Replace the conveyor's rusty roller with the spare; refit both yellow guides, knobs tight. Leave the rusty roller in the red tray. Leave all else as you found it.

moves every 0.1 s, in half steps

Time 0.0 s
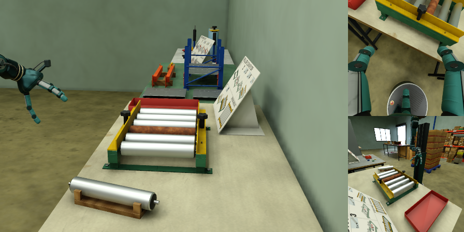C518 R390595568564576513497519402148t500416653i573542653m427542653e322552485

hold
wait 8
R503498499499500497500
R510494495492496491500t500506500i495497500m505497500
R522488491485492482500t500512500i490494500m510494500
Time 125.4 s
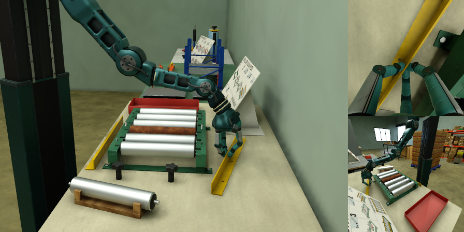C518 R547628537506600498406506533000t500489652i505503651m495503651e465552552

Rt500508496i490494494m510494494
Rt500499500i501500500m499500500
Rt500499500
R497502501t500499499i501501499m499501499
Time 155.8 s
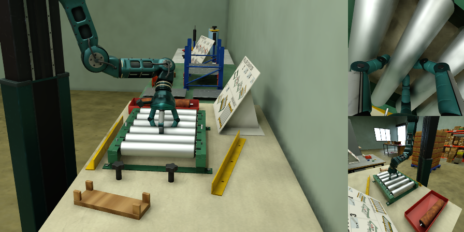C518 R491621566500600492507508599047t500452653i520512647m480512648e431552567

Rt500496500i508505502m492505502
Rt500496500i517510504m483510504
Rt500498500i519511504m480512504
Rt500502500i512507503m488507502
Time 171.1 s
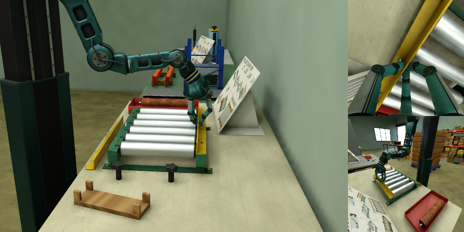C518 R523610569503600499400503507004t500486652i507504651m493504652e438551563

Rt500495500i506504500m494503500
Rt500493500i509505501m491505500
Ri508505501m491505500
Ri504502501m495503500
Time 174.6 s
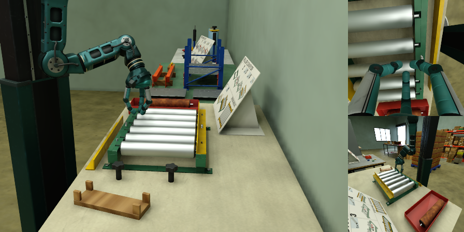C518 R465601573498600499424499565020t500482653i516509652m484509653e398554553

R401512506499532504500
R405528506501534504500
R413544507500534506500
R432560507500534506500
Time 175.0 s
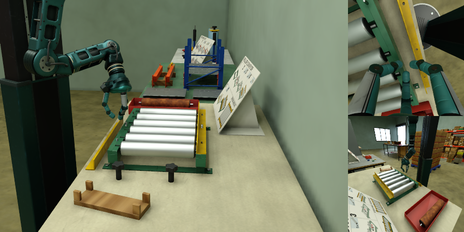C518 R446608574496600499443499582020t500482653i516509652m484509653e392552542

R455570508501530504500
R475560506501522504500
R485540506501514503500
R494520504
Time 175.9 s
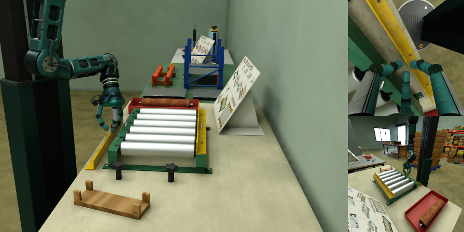C518 R441620575494600500455497589020t500482653i516509652m484509653e394552541

R500530500
R500538500
R500534500
R500522500
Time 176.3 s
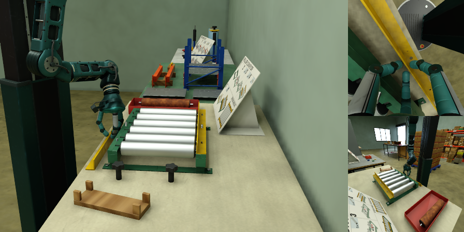C518 R441627575494600500456497590020t500482653i516509652m484509653e395552542

hold
hold
hold
Rt500505500i496498500m505497500
hold
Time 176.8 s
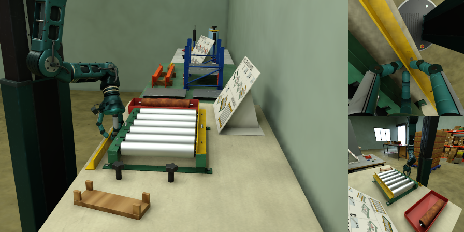C518 R441628575494600500456497590018t500483653i515509652m485509653e395552542

Rt500506500i496498500m505497500
Rt500506500i496498500m505497499
Rt500505500i496498500m505497500
Rt500506500i499500500m505497500
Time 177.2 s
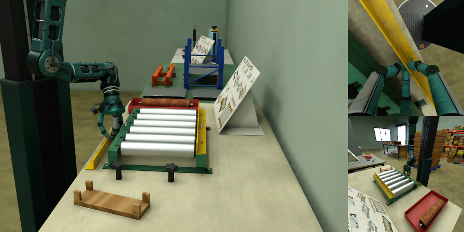C518 R441628575494600500456497590006t500490653i512507653m491505653e395552542

Rt500502499i498499499m501499499
Rt500512492i484491490m515492489
Rt500521486i473485480m525486479
Rt500521486i472484479m525485479
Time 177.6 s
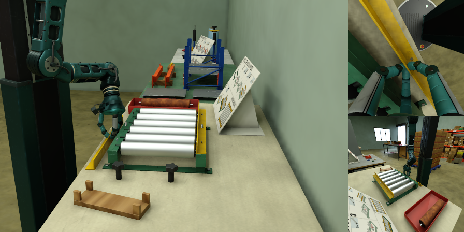C518 R441628575494600500456497590000t500493651i510506652m494503651e395552542

R500492500
R500482500t500520487i472484479m525486480
R500468500t500521486i472484478m525485479
R501452498i471483477m526485478
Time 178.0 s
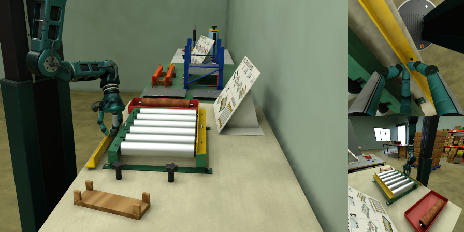C518 R441625575494600500456497590000t500494651i510506652m494503651e394552542

R505436491t500523484i469482474m528484475
R513424479500498500500t500525482i467481471m531482472
R526418473502496501500t500527480i465480468m532481469
R540418469502496501500
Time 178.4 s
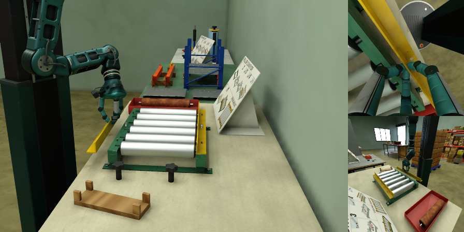C518 R444609571494600501455496589000t500494651i510506652m495503651e390551542

R556432483
R571458507497502501500
R568484523496504501500
R550506526497506501500
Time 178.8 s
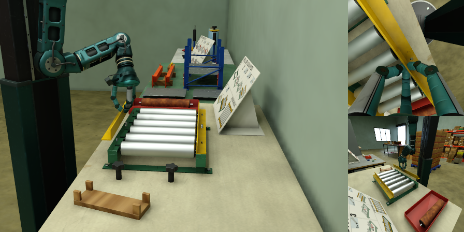C518 R457600571493600501455496589000t500494651i510506652m495503651e398554552

R528512518498504499500
hold
hold
R498498499
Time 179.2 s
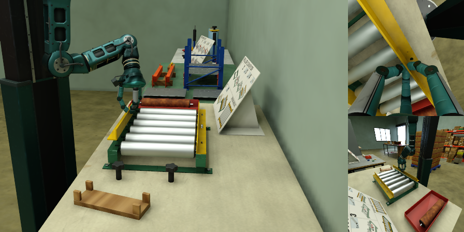C518 R460602573494600500457497590000t500494651i510506652m495503651e402555554

hold
R503492499
R503482497500496500500
R501482496
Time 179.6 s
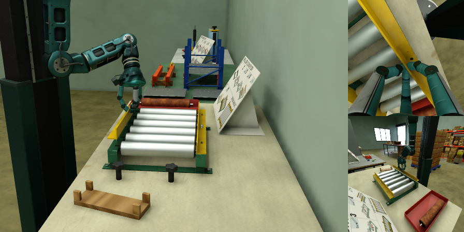C518 R461600573494600500456497590000t500494651i510506652m495503651e402555554

R497494501500502500500
R497508503
R499518504
R499516502
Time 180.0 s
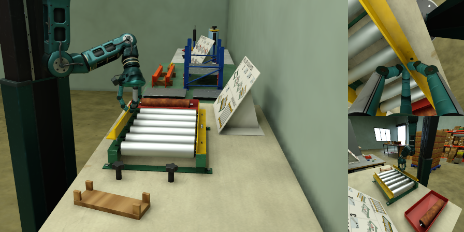C518 R461601573494600500457497590000t500494651i510506652m495503651e402555554

R500510500
hold
hold
hold
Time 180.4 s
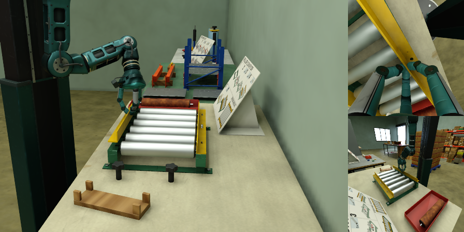C518 R461603573494600500457497590000t500494651i510506652m495503651e401555554

hold
R500502500502502501500
R500508500
R499512497502502501500
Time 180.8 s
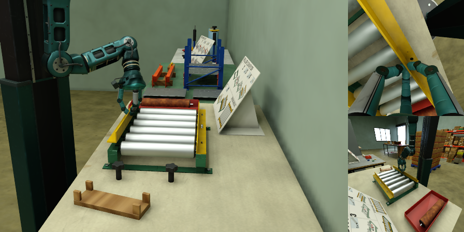C518 R461603573494600501458497591000t500494651i510506652m495503651e401555554

R498512499
R500510500
R500510500
R500512500
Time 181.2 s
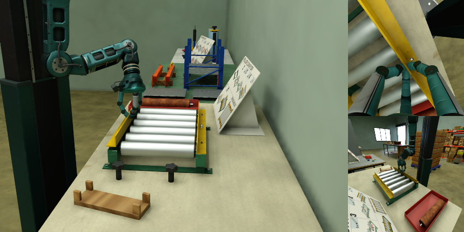C518 R461607573494600501458496591000t500494651i510506652m495503651e401555554

R500512500
R500510500
R500510500
R500506500
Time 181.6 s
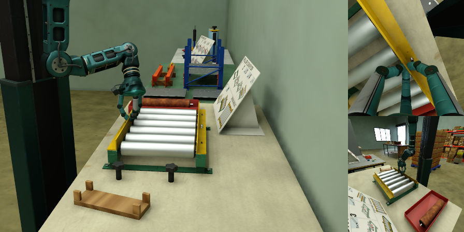C518 R461609573494600501458496591000t500494651i510506652m495503650e401555554

hold
hold
R500504500t500524483i468481472m529483473
Rt500510492i481489486m515491487
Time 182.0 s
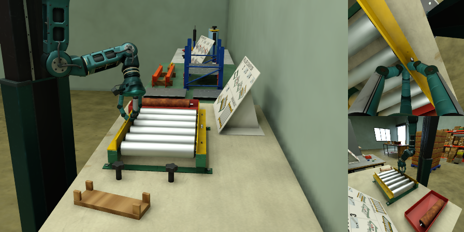C518 R461609573494600501458496591000t500494651i510506652m495503650e401555554

Rt500494500i499499498m497502499
Rt500488502i506503501m490506502
Ri506504501
Rt500492502i506503501m491505503
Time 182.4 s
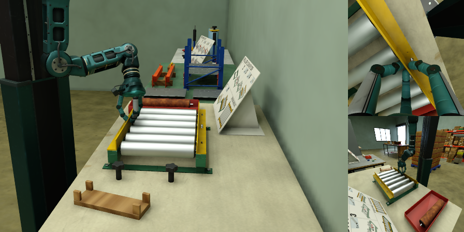C518 R460610573494600501458496591015t500484652i514508652m488507651e401555554

Ri503501500m496502501
R500498500501500498500t500499500
Ri499500500
hold
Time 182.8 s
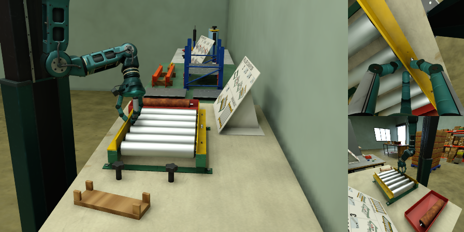C518 R461610573494600502458496591021t500481653i517510652m484509652e400555554

R500500500
hold
hold
R500484500t500494500i505503500m495503500
R500466500t500489500i510506500m490506500
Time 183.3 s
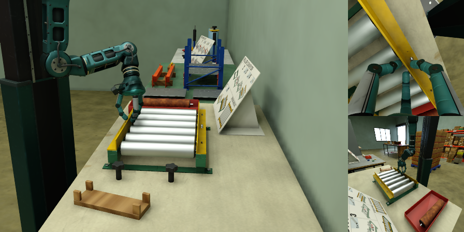C518 R461608573494600502458496591026t500478653i518511652m482511652e400555553

R500450500500498500500t500489500i510506500m490506500
R500448500501498498500t500493500
R500472500500500500500
R500502500499502502500
